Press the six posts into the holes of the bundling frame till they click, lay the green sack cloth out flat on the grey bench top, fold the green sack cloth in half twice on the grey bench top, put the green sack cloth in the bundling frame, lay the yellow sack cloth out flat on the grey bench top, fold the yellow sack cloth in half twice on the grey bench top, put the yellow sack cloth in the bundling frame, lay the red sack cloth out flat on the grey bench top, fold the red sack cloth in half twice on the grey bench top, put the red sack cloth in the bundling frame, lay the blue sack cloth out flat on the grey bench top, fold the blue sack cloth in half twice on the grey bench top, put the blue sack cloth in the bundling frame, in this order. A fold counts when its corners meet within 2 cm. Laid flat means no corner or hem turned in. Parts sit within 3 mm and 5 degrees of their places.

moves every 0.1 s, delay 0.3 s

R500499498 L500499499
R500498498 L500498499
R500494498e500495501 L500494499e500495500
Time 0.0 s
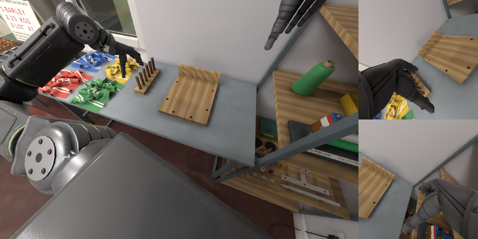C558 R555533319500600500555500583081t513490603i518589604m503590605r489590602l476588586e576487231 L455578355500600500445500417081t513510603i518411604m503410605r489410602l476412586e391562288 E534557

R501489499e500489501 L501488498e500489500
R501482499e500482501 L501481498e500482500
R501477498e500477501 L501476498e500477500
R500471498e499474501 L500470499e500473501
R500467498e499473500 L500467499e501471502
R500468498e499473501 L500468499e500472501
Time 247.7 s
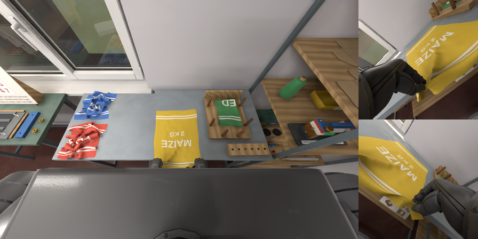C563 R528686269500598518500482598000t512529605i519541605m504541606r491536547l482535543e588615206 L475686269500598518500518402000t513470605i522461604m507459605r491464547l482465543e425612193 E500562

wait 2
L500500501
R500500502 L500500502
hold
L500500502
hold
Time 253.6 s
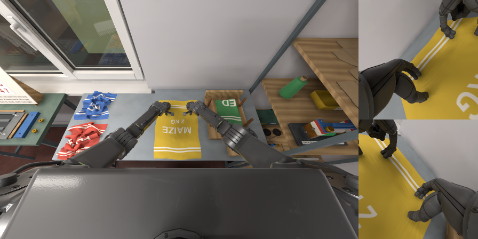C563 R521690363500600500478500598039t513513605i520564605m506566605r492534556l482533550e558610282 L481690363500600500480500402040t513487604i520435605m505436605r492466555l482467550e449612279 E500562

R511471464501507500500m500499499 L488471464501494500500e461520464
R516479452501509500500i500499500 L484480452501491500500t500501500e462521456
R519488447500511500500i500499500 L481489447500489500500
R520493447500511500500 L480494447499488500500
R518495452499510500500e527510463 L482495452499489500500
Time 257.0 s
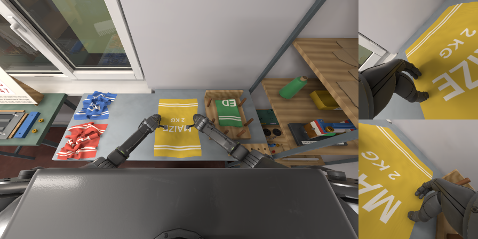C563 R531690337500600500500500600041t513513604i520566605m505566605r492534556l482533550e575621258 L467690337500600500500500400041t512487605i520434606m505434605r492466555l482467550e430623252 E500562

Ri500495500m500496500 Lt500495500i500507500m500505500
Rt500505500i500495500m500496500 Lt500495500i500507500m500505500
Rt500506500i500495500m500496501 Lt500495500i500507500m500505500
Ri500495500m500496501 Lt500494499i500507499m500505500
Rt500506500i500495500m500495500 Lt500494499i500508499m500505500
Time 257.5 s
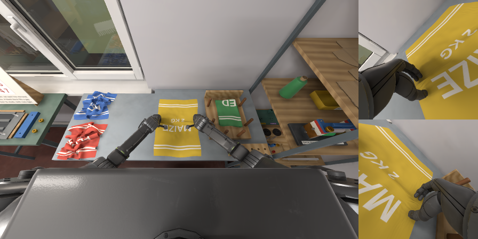C563 R531690337500600500500500600031t512515605i520558605m505559605r492534556l482533550e575621258 L467690337500600500500500400027t512481605i520442606m505442605r492466555l482467550e430623252 E500562

Rt500507500i500495500m500495500 Lt500495500i500507500m500505500
Ri500495500m500495500 Lt500496500i500505500m500505500
Rt501508500i500494500m500495500 Lt500496500i500506500m500505500
Rt501508499i500494500m500495500 Lt500495500i500507499m500505500
Rt501509499i500494500m500495500 Lt500495500i500506499m500505500
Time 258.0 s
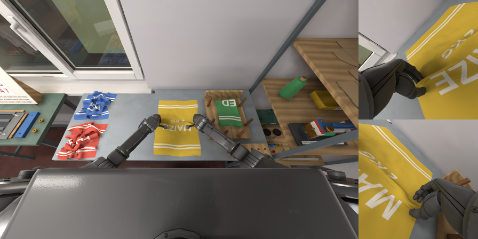C563 R530690337500600500500500600019t512520605i520551606m505552605r492534556l482533550e575621258 L467690337500600500500500400012t512475605i520452606m505450605r492466555l482467550e430623252 E500562

Rt501508499i500494499m500495500 Lt500495500i500506499m500505500
Rt500506500i500493498m500495500 Lt500493500m500505500
Rt500506500m500495500 Lt500497500i499504499m500506500
Rt500502500m500494500 Lt501493498i499504499m500502499
Rt500507498i498498499m500497498 Lt501484495i497507497m499506497r500500499l500500499
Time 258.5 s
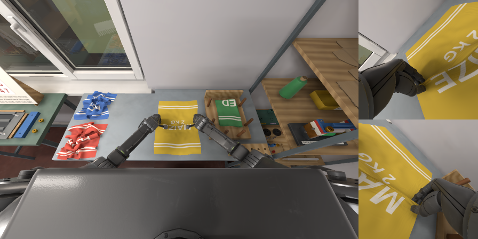C563 R531690338500600500500500600003t513528605i520542605m505545606r492534556l482533550e575621259 L467690337500600500500500400002t512472605i521458605m506456606r492466555l482467550e430623252 E500562

Rt501515495i497494498m499493496r500500498l500500498 Lt502477492i496510496m498509495r500500497l501500498
Rt502522492i496491496m499491495l501500498 Lt503475491i496510496m498510495
Rt502522492i496490496r500500497 Ll501500498
Rl501500498 Lr500500498l501500498
Rr500500498 Lr500500498
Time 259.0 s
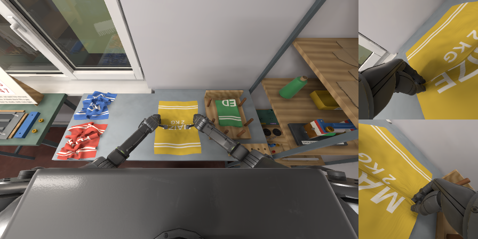C563 R530690337500600500500500600000t512529605i521541605m506541605r492534555l482533549e575621258 L467690337500600500500500400000t512471606i521461605m503458606r492466554l482467549e430623252 E500562

Rt502523491r500500498l500500498 Lr500500498l500500498
Rm497491495r500500498l500500498 Lr500500498l500500498
Rr500500498 Lr500500498
Rr500500498l500500498 Lr500500498l500499498
R501500499i498490496r500500498 L499500499r500499498
R501489498502500500500r500501498l500501498 L499488499502500500500
R501474498504500500500 L499474499504500500500l500499499
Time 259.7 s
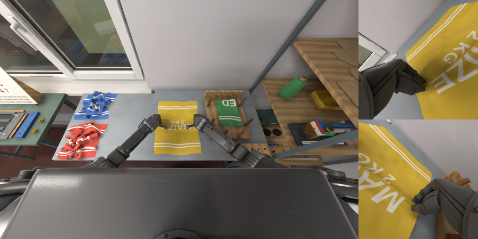C563 R530690337500600500500500600000t512529605i519540605m507541605r492534550l482533546e575621258 L467690337500600500500500400000t511471606i522461604m501459606r492466550l483467545e430623252 E500562

R500455497506501500500e519496493 L500455499506500500500r500499499
R500443496507501500500r500501499l500501499 L499443497507500500500e480495491
R500441495511500500500 L500441496511500500500l500499500e481496488
R501444495515500500500 L500445495515500500500r499499499
R501447494520500500500r499501499 L500448494520500500500
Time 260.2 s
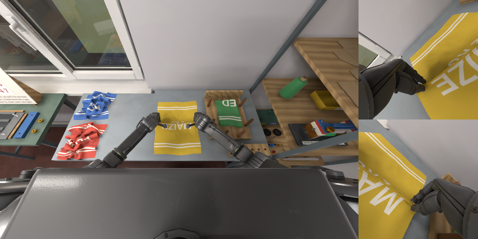C563 R531678336500600506501494600000t512529605i522539605m507542605r492535548l482534543e581620255 L467678336500600506500506400000t511471606i522461604m502459606r492465547l482466543e426622248 E500562

R501448493523500500500 L500448494523500500500
R500445492524500500500 L499444493525500500500
R500442491525500500500 L500442491525500500500
R500441486525500500500e511498478 L500442485525500500500e494498469
R500445478525500500500e512498474 L500445478525500500500e495497463
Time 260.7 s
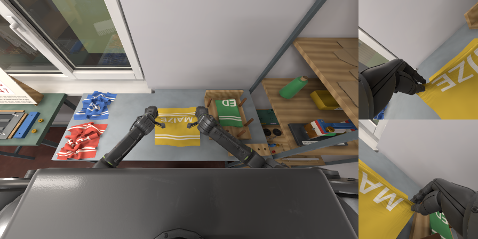C563 R531655335500595532500468595000t512529605i522539605m507541605r491536547l482535543e587619248 L467655335500595532500532405000t511471606i522461604m502459606r491464547l482465543e421621239 E500562

R500454465523500500500e512497466 L499454465523500500500e496495453
R500464453520500500500e512496458 L499464453520500500500e498492442
R500478442515500500500e512494452 L499478441515500500500e499487434
R500488435511500500500e512491450 L500489435511500500500e501480429
R499496432508501500500e512487450 L500496432507500500500e501473428
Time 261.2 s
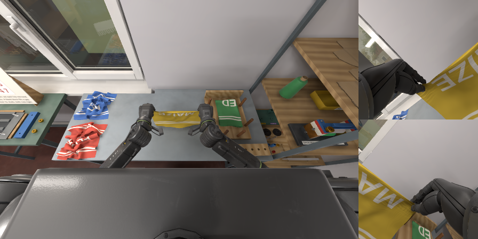C563 R531634326500579561500439579000t512529605i522539604m507541605r491536547l482535543e592618235 L467633326500579561500561421000t511471606i521461604m502459605r491464547l482465543e418620222 E500562

R499499431506501500500 L500500431506500500500e500466431
R499501431505500500500 L499501431505499500500e496460437
R499502431505500500500 L499502431505499500500e489456448
R500502431505500500500 L500502431505500500500
R499502431505500500500e505475455 L500503431505500500500
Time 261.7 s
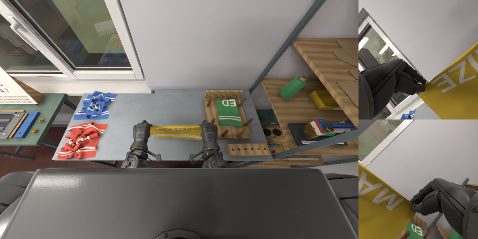C563 R530631299500571570501430571000t511529605i521538604m507541605r491536547l482535543e597613216 L467630299500571570500570429000t511471606i521461604m502460605r491464547l482465543e418609194 E500562

R499503431505500500500e500474451 L500504431505500500500e472463486
R499508433505500499500e496474452 L500508434505500500500e469474502
R499523445501500499500e490479459 L500522445502501500500e476489511
R499540460497500500500e487490473 L499539460497501500500e490501510
R499555479493500500500 L499555479493500500500
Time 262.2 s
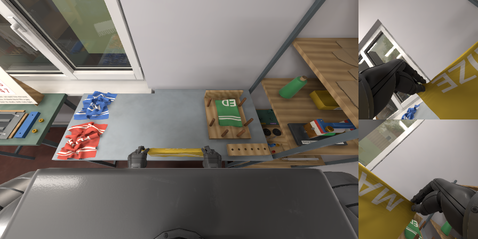C563 R530631273500567575501425567000t511529605i521538604m507541605r491536547l482535543e600605202 L467631273499567574500574433000t511471606i521462604m502460605r491464547l482465543e411594184 E500562

R500562495491500500500 L500562495491500500500
R501560512488500500500 L501561512488500500500
R502555525485500500500 L500555525485500500500
R502545539481501500500 L499545539481499500500
R501537549478501500500 L500537549478500500500
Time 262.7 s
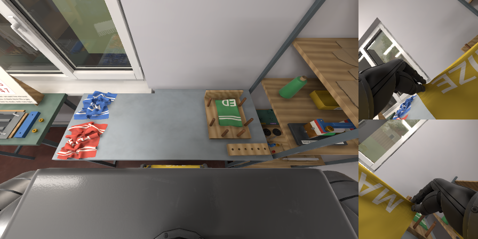C563 R530653262500572570500430572000t511529605i521538604m507541605r491536547l482535543e594603193 L467653262500572570500570428000t511471606i521462604m502460605r491464547l482465543e409597188 E500562

R501530557477500500500 L500530557477500500500e522526515
R501526562477499500500 L501526562477500500500e522529524
R501524565476499501500e489525542 L501523565477500500500e515532540
R502522566476499501500e491525554 L502522566476501499500e506533559
R502521566478499501500e494523562 L503521566478501499500e501530570
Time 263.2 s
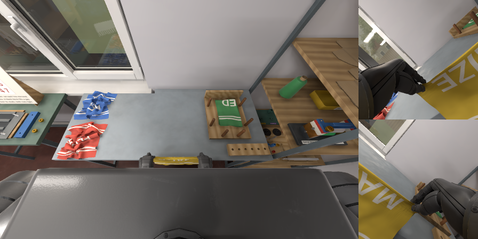C563 R530670280501589546501454589000t511529605i521538604m507541605r491536547l482535543e588612201 L467670280499589546501546411000t511471606i521461604m502460605r491464547l482465543e417608195 E500562

R503518567481499500500e494519566 L504519567481501500500
R505517567483499500500e493514569 L505517567483501500500
R506515568484499500500e492508570 L506515567483501500500
R507514567484500500500e489504570 L506514566484501500500
R506514564485500500500e486499568 L505514564485501500500
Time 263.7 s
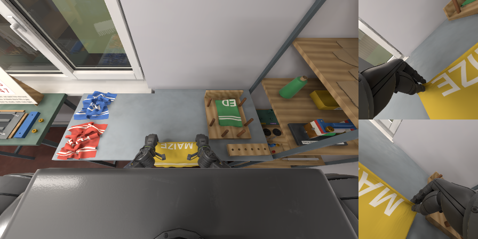C563 R531679304500598520501480598000t511529605i521538604m507541605r491536547l482535543e585620219 L468679304500598521501521402000t511471606i521461604m502460606r491464547l482465543e419619215 E500562

R505515553 L503515554489501500500
R503514540 L502514541
R502509523498499500500 L500510523498500500500
R501504510
hold
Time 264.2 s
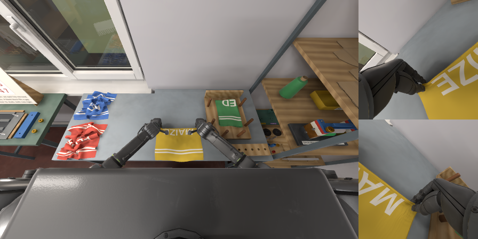C563 R533687330500600500501500600000t511529605i521538604m507542606r491536547l482535543e578622249 L470687330500600500500500400000t511471606i521461604m502459606r491464547l482465543e427623247 E500562

hold
hold
R500499501t504522492i496493497m497491495 L500499501t504477491
R500499502t503513496i498500500m498498498r500500501l500500501 L500499502t503486495i498500500m503500498r500500501l500500501
R500498503t502495499i500515502m500515500r500498506l501498505 L500498503t502505499i500486502m503487500r500502505l500501502
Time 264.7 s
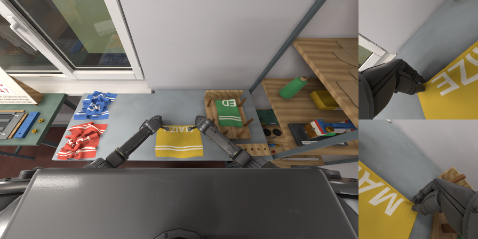C563 R533689333500600499500501600000t511529605i521538604m507542606r491536547l482535543e577622252 L470688333500600500500500400000t511471606i522461604m502459606r491464547l482465543e429622250 E500562

R500498503t503482500i499528501m500522500r500498505l501498504 L500498503t501518499i500473501m502475500l501502506
R500498503t502478500m500525500r500499506l501499506 L500498503t501522499i499476500m502479500r500501507l500501504
R500498503t500484500i499515499m500515500l500500503 L500498503t500516500i499486499m501483500
R500498503i499507499r500499502 L500498503i499492499m501493500l500500501
R500495504t500499500r500500502l500500501 L500495504t500501500
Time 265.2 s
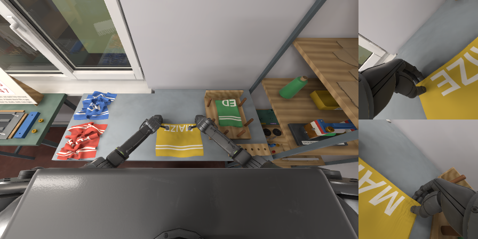C563 R533688334500600499500501600025t512521605i521557606m506558606r491534552l482533547e577622253 L470688335500600500500500400024t512479605i522444606m504442606r491466551l482466547e429622251 E500562

R500485503 L500485503m500499500
R499474502 L501474503l500500501
R495467494500498500500 L507468501500503500500
R490468486500494500500 L514469499500506500500
R489477483500488500500 L516478498500512500500l501500501
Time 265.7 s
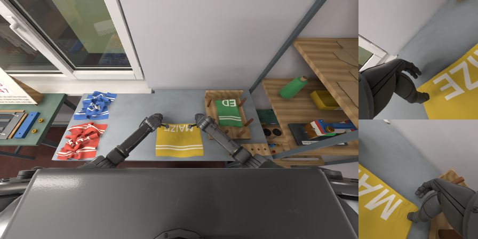C563 R533684336500600500500500600046t512510605i520569605m506569606r491534556l482533550e577621254 L470684336500600500500500400046t513490605i520431605m505431605r491466555l482467549e428622252 E500562

R490488484500482500500 L513488497500518500500
R490496483500478500500 L510495498500522500500
R488500480500476500500 L510499497500524500500l500501500
R485501476500475500500 L511500497500524500500
R484501474500475500500e519490504 L513500496500524499500
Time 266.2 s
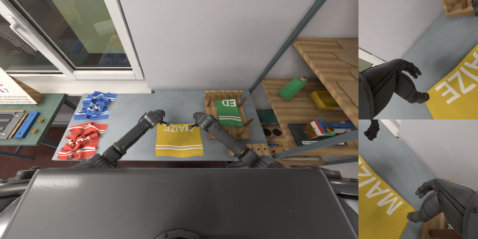C563 R529676331500600500482500598046t512510605i520569605m506569606r491534556l482533550e583620252 L475676336500600500482500402046t513490604i520431605m505431605r491466555l482467550e424620255 E500562

R484501473500476501500 L515500495500524499500
R484501473500476501500 L516501495500524499500
R484501473499476501500 L517501495500524500500
R484501473499475500500 L517501495500524500500
R483501473500475500500 L517501495500524500500
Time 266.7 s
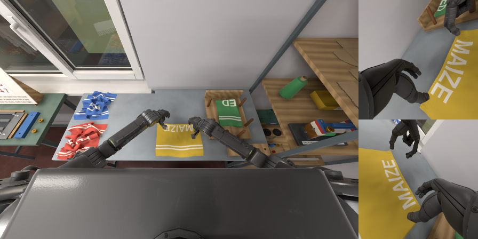C563 R523676320500600501449500586046t512510605i520569605m506569606r491534556l482533550e591616253 L481676335500600500449500414046t513490604i520431605m505431605r491466555l482467550e420616261 E500562

R483501473500475500500 L517501495499524500500
R483501473500476501500 L517500496500524499500
R484501473499476501500 L517500496500523499500
R484501473499476500500 L516500496500523499500
R483501474500475500500 L516500495500523500500
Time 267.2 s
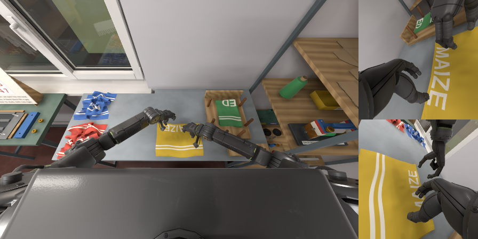C563 R516677310501600501422500563046t512510605i520569605m506569606r491534556l482533550e595612256 L488677333499600500423499437046t513490604i520431605m505431605r491466555l482467550e419611269 E500562

R483501473500475500500 L515500496500524500500
R484501473500475500500 L514500496500524500500
R486501476499476500500 L512501497499524500500
R487501479499476500500 L511501496499524500500
R488502482499477500500 L512503496500523500500
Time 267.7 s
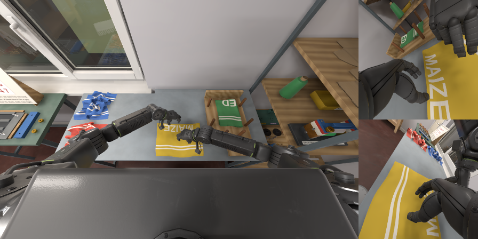C563 R509677298500600501405500532046t512510605i520569605m506569606r491534556l482533550e595610262 L495677332500600500406500466046t513490604i520431605m505431605r491466555l482467550e423608277 E500562

R489506483500479500500 L513506496500520500500
R490518484500485500500 L513517496500514500500
R491529485 L512527496
R493533489 L509532497
R496529493 L504529497
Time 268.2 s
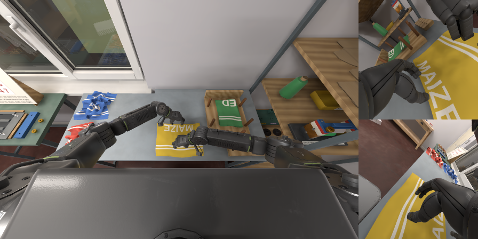C563 R504680291500600501400500501046t512510605i520569605m506569606r491534556l482533550e592608269 L500680330499600500400499496046t513490604i520431605m505431605r491466555l482467550e431607281 E500562

R499519497 L501519498
hold
hold
hold
Rm500501500
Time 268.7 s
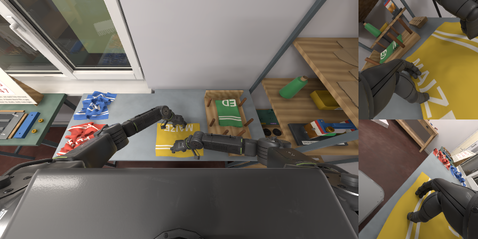C563 R502690288500600501400500499046t512510605i520568605m506568605r491534556l482533550e587611269 L502690330500600500400500499046t513490605i520431605m505432605r491466555l482467550e440610281 E500562

hold
Rt500505499i500495500m500495500 Lt500495500i500505500m500504501
Rt500505500
R500502499 Li500505500m500504501
R501502499t500505500i500495500m500495500 Lt500495500i500505500m500504500
Rm500495500 Li500505500m500505500
Ri500496500m500495500 Lt500495500i500505500
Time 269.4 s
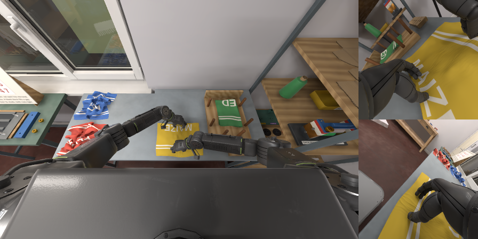C563 R502690289500600501400500499041t512511605i520565605m506564605r491534556l482533550e587611269 L502690330500600500400500499040t512488605i520435605m506435605r491466555l482467550e440610282 E500562

Rt501505500i500496500m500495500 Lt500495500i500505500m500504501
Rt501505500i500496500m500495500 Lt500495500i500505500m500504501
Rt501505500i500496500m500495500 Lt500494500i500505500m500504500
Rt501505500i500496500m500495500 Lt500494500i500505500m500505500
Rt500505500i500496500m500495500 Lt500494500i499505500m500505500
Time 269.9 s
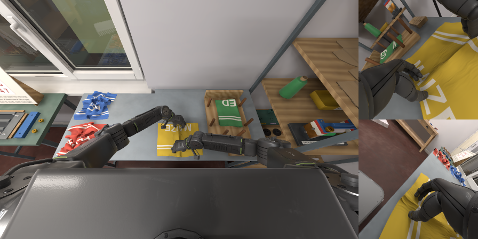C563 R502690289500600501400500499032t512515605i520560605m506558605r491534556l482533550e587611269 L502690330500600500400500499031t512484605i520441605m506441605r491466555l482467550e440610282 E500562

Rt500506500i500496500m500495500 Lt500493500i499506500
Ri500496501m500495500 Lt500493500i500506500m500504501
Rt501506500i500496501m500495500 Lt500493499i500506499m500504500
Rt501506500i500496500m500494500 Lt501492499i500506499m500505500
Rt501506500i500494500m500494500 Lt500492499i500506500m500505500
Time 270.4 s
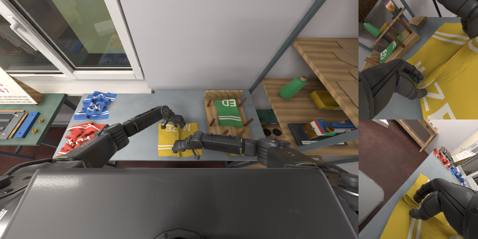C563 R502690289500600501400500499021t512519605i520554605m506552605r491534556l482533550e587611269 L502690330500600500400500499019t512479605i520448606m506447605r491466555l482467550e440610282 E500562

Rt500506500i500493500m500494500 Lm500504500
Rt500507500i500494500m500494500 Lt500499499i500505500m500505500
Rt500508499i500493499m500494499 Li499507499m500501500
Rt501506499i500497499 Li499507498
Rt501513497i499493498m499494497r500500499 Lt500495499i499503499m499502499
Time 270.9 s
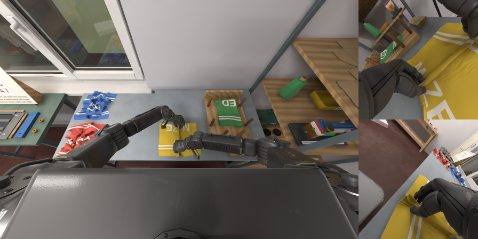C563 R502689289500600501400500499009t512525606i520548606m506544606r491534556l482533550e587611269 L502690330500600500400500499010t512475605i521455606m506452605r491466555l482467550e440610282 E500562

Rt502519494i498491497m498491495r500500497l500500498 Lt501488497i498504498m499505498r500500499l501500499
Rt502524491i497489496m498489494l501500498 Lt502481495i497507497m499508497r500500497l501500498
Rm498489494 Lt502479493i497508496m499508496
R501503499r500500498l501500498 Lt502482494l501500498
R502503499m497491496r500500498 L501502500i498509496r500500498l501500498
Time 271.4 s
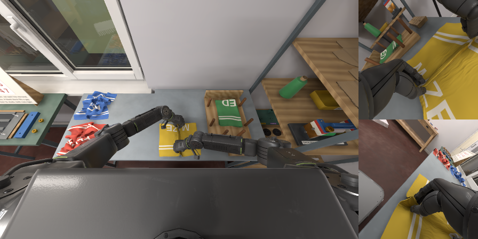C563 R502689289500600501400500499002t512527605i520541605m506541605r491534553l482533549e587611269 L502690330500600500400500499005t513473604i519458605m505455604r491466554l482467549e440610282 E500562

R503503499t502522492r500500498l500500498 L502502500m500507497r500500498
R504503499r500500498l500500498 L503502500r500500498l500500498
R505503499t502522492r500500498 L503502500r500500498l500500498
R506503499m497490495r500501498l500500498 L503502500r500500498
R506503498t502522492r500501498 L503502500t501483494r500499498l500499498
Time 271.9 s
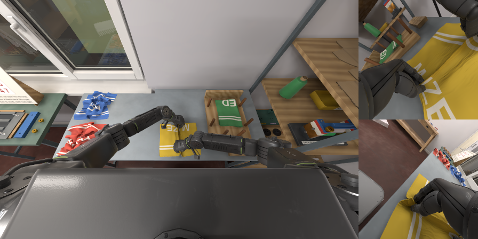C563 R503689289500600501400500499001t513528605i520541605m507541605r491534551l482533546e587611269 L503690330500600500400500499002t513471604i519458605m504456604r491466551l483467546e441610282 E500562

R506503498r500501498l500501498 L504502500r500499498
R505503498 L504502500
R505503498r500501499 L504502499r500499498l500499499
R505503498i497491497l500501500 L504502499
R506503498r500501499 L504502499r500499499
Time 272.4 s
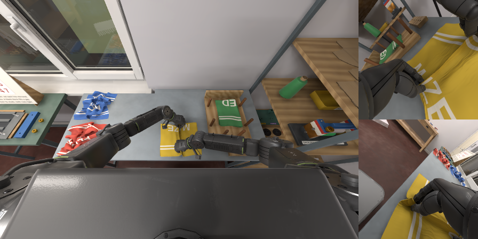C563 R504689289500600501400500499000t513528605i520541605m507541605r492535548l482534543e588610269 L504690330500600500400500499001t513471604i519459605m504456604r492465548l482466544e442610282 E500562

R506503498l500501500 L504502500l500499500
R506503499 L504502500
R506503499 L504502500
R506503499 L503502500e503498503
R505503498 L502502500
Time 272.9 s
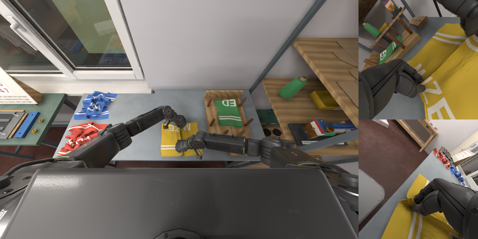C563 R506689289500600501400500499000t513528605i518541605m507541605r492536547l481535543e589610269 L506690330500600500400500499001t513471604i519459605m504456604r492464547l482465543e444610282 E500562

hold
L501502499
hold
hold
R502491499 L500490500
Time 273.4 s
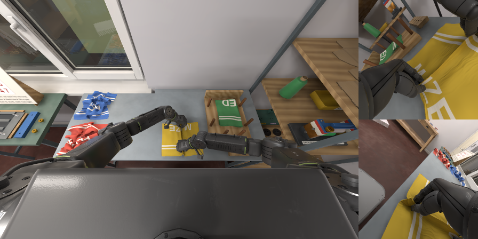C563 R507689289500600501400500499000t513528605i518541605m507541605r492536547l481535543e590609269 L507690330500600500400500499001t513471604i519459605m504456604r492464547l482465543e444609283 E500562

R500479499499501500500 L498477500500501500500
R494464500t502522492 L493462500
R487455500499502501500 L487453499m500508496
R475455499500501504500m497490495 L475454498500501503500
R465460499500501508500 L464459499500501507500
R457466499500500510500i499491496 L456465499500501510500i498510496
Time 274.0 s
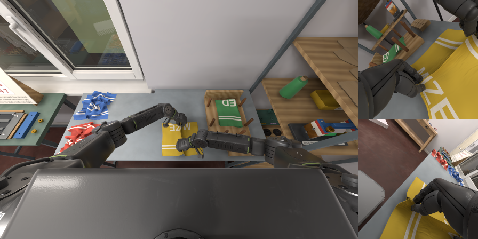C563 R506682288500600500400500499000t513528605i518541605m507540605r492536547l481535543e592608268 L505682330499600500400499499000t514470604i519458605m504456605r492464547l482465543e438608283 E500562

R452470499500500511500t502523492e477506510 L452469499499500511500
R451472499500500511500t502523491i498491496e474507510 L451471498499500511500
R451473498500500511500e472508509 L450473498499500511500t501484494
R451474498500500513500m497489494e472509506 L450474498500500512500
R451475498500500515500e472509505 L449475498500500514500
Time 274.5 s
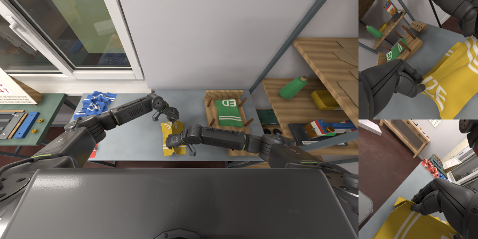C563 R490667289489599500401489500000t513529605i521540605m507540606r492536547l481535543e588609271 L490666330489599501401489500000t514470604i519458605m505456605r492464547l482465543e421600284 E500562

R450478498500501517500e471509503 L448477498500500517500e475475500
R450481498500501519500e471508502 L448481498499500520500e479476502
R452486497500500521500e472506502 L451485498499499522500e484476504
R455489497500500522500e473503505 L455488497499499522500e488475507
R462492497501500520500e477498510 L462491498500500520500e492474509
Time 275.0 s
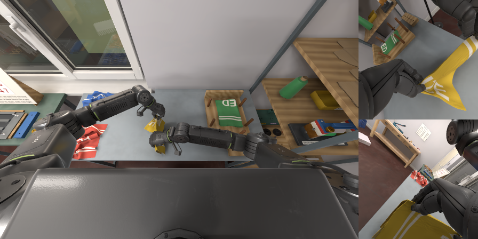C563 R468656288470595500405470500000t512529605i520541605m505540606r492536547l481535543e577612274 L469656329470595501405470500000t514470604i519458605m505456605r492464547l482465543e408591283 E500562

R471494498501501516500 L470493498500500517500e495477509
R483497499501501510500 L481495498500500511500e498485507
hold
R499499499
R501499499500500501500 L500499499
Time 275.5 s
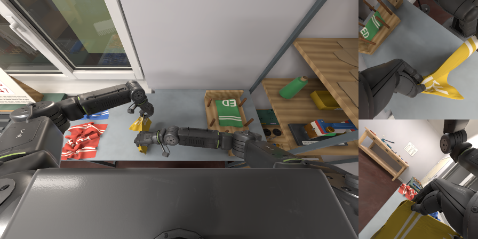C563 R450652288444583500417444500000t512529605i520541605m505540606r492536547l481535543e565613277 L450652329444583500417444500000t514470604i520458605m505456605r492464547l482465543e403580285 E500562

hold
hold
hold
hold
hold
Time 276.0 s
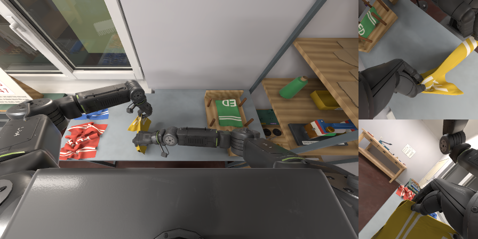C563 R449652288443582500418443501000t512529605i520541605m505540606r492536547l481535543e565612278 L449651329443582500418443500000t514470604i520458605m505456605r492464547l482465543e402579285 E500562

hold
R502499498 L502499499
hold
hold
hold
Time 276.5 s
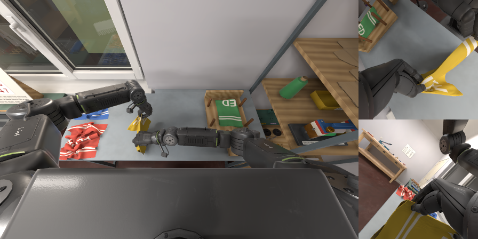C563 R449652288443582500418443501000t512529605i520541605m505540606r492536547l481535543e565612278 L449652329443582500418443500000t514470604i520458605m505456605r492464547l482465543e402579285 E500562

hold
hold
R506503496500500502500e502485518 L508506498500500502500e508499508
R514510496500500503500e500462542 L516513498500500503500e516500513
R525518499500500504500e500454548 L525519498500500505500e525505517
